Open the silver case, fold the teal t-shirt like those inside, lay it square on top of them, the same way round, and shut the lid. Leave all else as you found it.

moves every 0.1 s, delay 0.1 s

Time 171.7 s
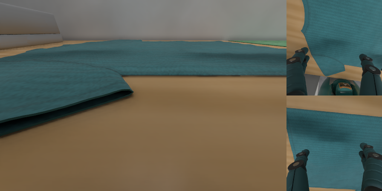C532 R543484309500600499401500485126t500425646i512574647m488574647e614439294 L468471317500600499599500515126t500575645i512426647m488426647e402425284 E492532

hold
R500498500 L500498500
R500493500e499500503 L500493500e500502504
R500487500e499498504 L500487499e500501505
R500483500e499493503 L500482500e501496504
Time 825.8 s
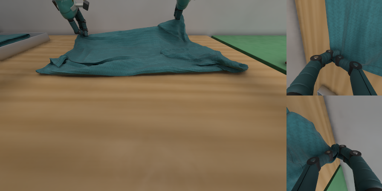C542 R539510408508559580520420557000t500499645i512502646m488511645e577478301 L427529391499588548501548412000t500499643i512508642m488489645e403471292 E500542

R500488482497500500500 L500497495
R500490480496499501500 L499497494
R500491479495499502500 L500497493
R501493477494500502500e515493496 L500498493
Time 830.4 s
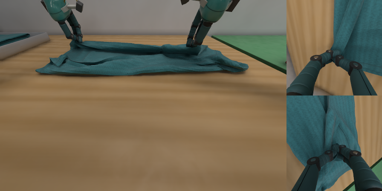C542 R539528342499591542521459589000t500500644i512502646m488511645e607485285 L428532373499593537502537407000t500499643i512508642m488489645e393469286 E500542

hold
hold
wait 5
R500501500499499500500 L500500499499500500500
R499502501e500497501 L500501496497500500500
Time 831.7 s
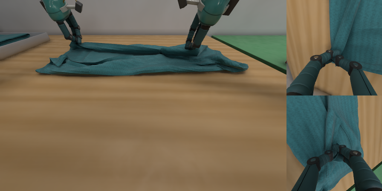C542 R538530342498592539521462590000t500500644i512502647m488511645e606485286 L428533369499596530502530404000t500499643i512508642m488489645e393469286 E500542

R498502501499500500500 L499501494496500500500m500520490
R499502501499500500500 L499501495497500500500
hold
L500500499499500500500
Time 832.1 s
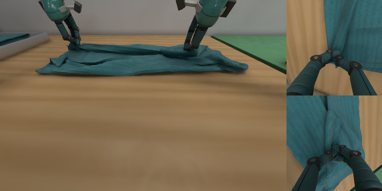C542 R538531343497592538521463590000t500500644i512502647m488511645e606485286 L428533368499596526502526404000t500499643i512508642m488489645e393469286 E500542

R500500500
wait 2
Rt500523483i500481488m500481491 Lt500481486i500510493m500518492
Rt500506494i500496495m500493497 Lt500497496i500494500m500506497
Rt500484500i500514499m500507500 Lt500518502i500480503m500493501
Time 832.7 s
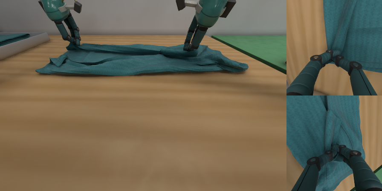C542 R538531343497592538521463590000t500499644i512502646m488511645e605485286 L428533368499597526502526403000t500499642i512506642m488489645e393469286 E500542

Rt500480501i500517500m500512501 Lt500525503i500473504m500488502
Rt500474503i500523502m500513502 Lt500527504i500475505m500487502
Rt500484501i500514501m500508501 Li500475506m500491501
Rt500494501i500506501 Lt500507501i500489502m500497500
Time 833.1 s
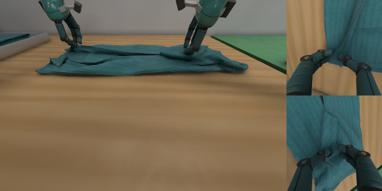C542 R538531343497592538521463590031t500475645i512524646m488523646e605485286 L428533368499597526502526403030t500526645i512480646m488476647e393469286 E500542

Lt500500501
Rt500501500i500499500m500499500 Lt500498500
Rt500501500
hold
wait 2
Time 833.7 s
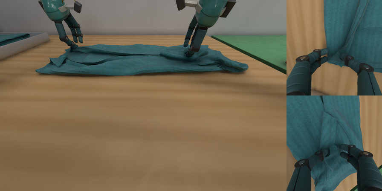C542 R538531343497592538521463590030t500476646i512523647m488522646e605485286 L428533368499597526502526403030t500524645i512477647m488477646e393469286 E500542

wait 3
R500499500 L500499500
R500498500 L500498500
R500497500 L500497500
R500496500 L500496500
hold
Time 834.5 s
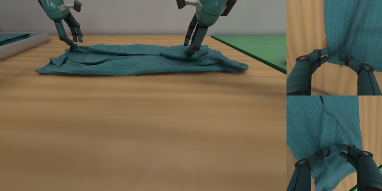C542 R538530343497592538521463590030t500476646i512523647m488522646e605485287 L428532367499597526502526403030t500524645i512477647m488477646e393468286 E500542

hold
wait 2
R500495500499500500500 L500495500
R500489500497500499500 L500489500499500500500
R500485500497500499500 L500485501498500500500
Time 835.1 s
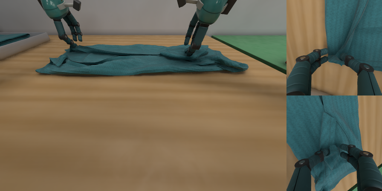C542 R538528343498593537521464591030t500476646i512523647m488522646e605483287 L427530367499597526502526403030t500524645i512477647m488477646e393467286 E500542

R499484499496499499500 L500484500497500500500
R500482500495499499500 L501482500496500500500
R499481500495500499500 L501481500496500500500
R499481500494500499500 L503481499496500499500
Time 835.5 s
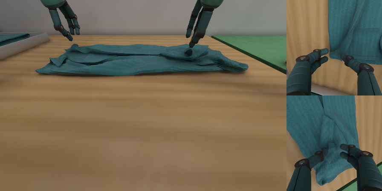C542 R538521342499595532520469593030t500476646i512523647m488522646e603479290 L428523367499598521502521402030t500524645i512477647m488477646e395464288 E500542

R499480501493499498500 L504480499496499499500
R499480502493498498500 L506481499496498500500
R498481502494498499500 L508482500497498500500
R498483502494499499500e492486507 L509483499497499500500
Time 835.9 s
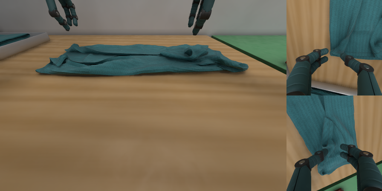C542 R537512343501598521517479596030t500476646i512523647m488522646e599474293 L430514367500599515504515401030t500524645i512477647m488477646e398460290 E500542

R499484502494499499500e493482506 L508484499497499500500
R499487501495499499500e494482505 L508487499497499500500
R499489501496499499500e496485503 L507490499497499500500
L505495499
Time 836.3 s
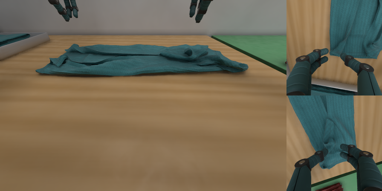C542 R537506343502599514515486598030t500476646i512523647m488522646e596467296 L434509366500599511505511401030t500524645i512477647m488477646e402457292 E500542

hold
R500500500
hold
hold
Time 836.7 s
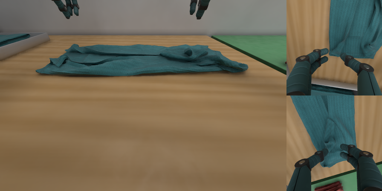C542 R537505343502599513515487598030t500476646i512523647m488522646e596467296 L434508366500599510505510401030t500524645i512477647m488477646e403457293 E500542

hold
Rt500496501i500504501m500505501
Rt500476503i500524503m500525503
Rt500448497i500552498m500552498
Rt500438486i500561489m500561489
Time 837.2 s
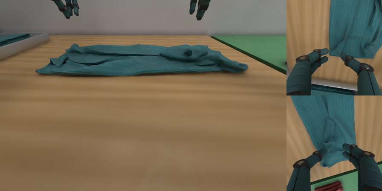C542 R537505343502599513515486598076t500453649i512546650m488546650e596467296 L434508366500599510505510401030t500524645i512477647m488477646e403457293 E500542

Rt500446478i500550483m500551483
Rt500468481i500535481m500535481
hold
hold
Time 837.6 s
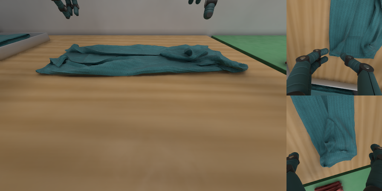C542 R537505343502599513515486598126t500403631i512599631m488599631e596467296 L434508366500599510505510401030t500524645i512477647m488477646e403457293 E500542

hold
R497503502499499500500t500510508i500495503m500494504
R494507503499498500500i500487508m500487508
R492509504498497500500t500512510m500487509
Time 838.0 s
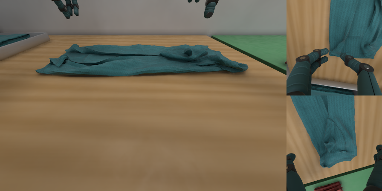C542 R536507344502599513514487598126t500406633i512597632m488596633e594468296 L434508366500599510505510401030t500524645i512477647m488477646e403457293 E500542

R492510504497496500500t500513509i500488507m500488507
R491512505497496500500t500514509i500490507m500490507
R491514505497496500500t500513507i500488508m500487508
R492514504497496501500t500504502i500489507m500488507
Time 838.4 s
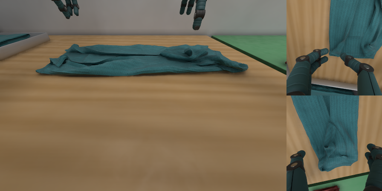C542 R531513346501600507507493599126t500423644i512581642m488580643e590470298 L434508366500599510505510401030t500524645i512477647m488477646e403457293 E500542

R493515504497495501500t500501501i500495503m500494503
R494516503497496500500i500495503m500496502
R495516503497496500500t500501501
R497516502498497500500i500499500m500501500
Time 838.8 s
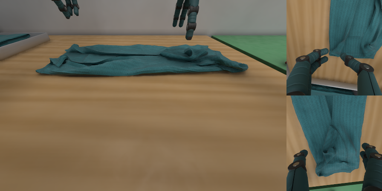C542 R529518347500600503502497600126t500422644i512576646m488575646e586473299 L434508366500599510505510401030t500524645i512477647m488477646e403457293 E500542

R497516502498498500500t500508503i500493503m500494503
R498515501t500502501i500499501m500499501
R498513501499499500500t500508503i500494503m500494502
R499512501499498500500t500498499i500501499m500501499
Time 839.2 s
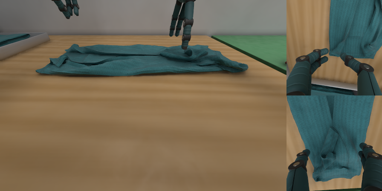C542 R528525348500600501500499600126t500427646i512573647m488572647e584476299 L434508366500599510505510401030t500524645i512477647m488477646e403457293 E500542

R500510501
R500506500m500503499
R500502500
Ri500501500
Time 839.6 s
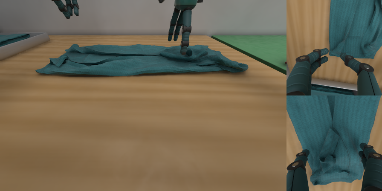C542 R528528348500600501498499600126t500425645i512574646m488574646e584477299 L434508366500599510505510401030t500524645i512477647m488477646e403457293 E500542

hold
R500500500
R500504500
R500508500
R500510500
R500509500
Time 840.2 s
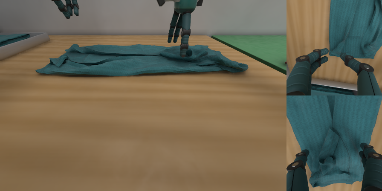C542 R528531348500600501498499600126t500425645i512574646m488574646e584479299 L434508366500599510505510401030t500524645i512477647m488477646e403457293 E500542

R500509500
R500510500
R500510500
R500509500
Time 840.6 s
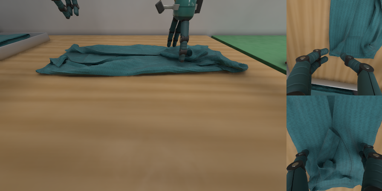C542 R528534348500600501498499600126t500425645i512574646m488574647e584481298 L434508366500599510505510401030t500524645i512477647m488477646e403457293 E500542

hold
R500502499
hold
R500500500
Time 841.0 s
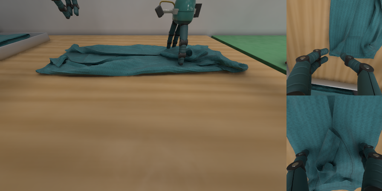C542 R528536348500600501498499600126t500425645i512574646m488574647e584482298 L434508366500599510505510401030t500524645i512477647m488477646e403457293 E500542

hold
R500500500
R500501500
R500502500
hold
R500501500
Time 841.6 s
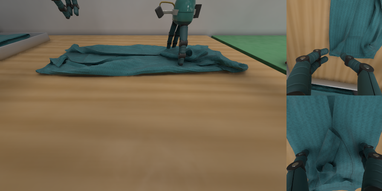C542 R528536348500600501498499600126t500425645i512574646m488574647e584482298 L434508366500599510505510401030t500524645i512477647m488477646e403457293 E500542

R500501500
hold
R500501500
R500501500
hold
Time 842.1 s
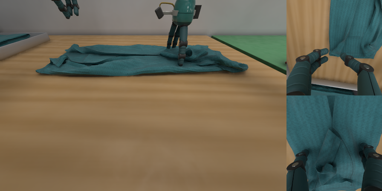C542 R528537348500600501498499600126t500425645i512574646m488574647e584482298 L434508366500599510505510401030t500524645i512477647m488477646e403457293 E500542

hold
Rt500496498i500504498m500504498
R500501500t500488493i500512493m500512493
R500502500t500480487i500520487m500520487
R500502500t500477482i500524484m500525484
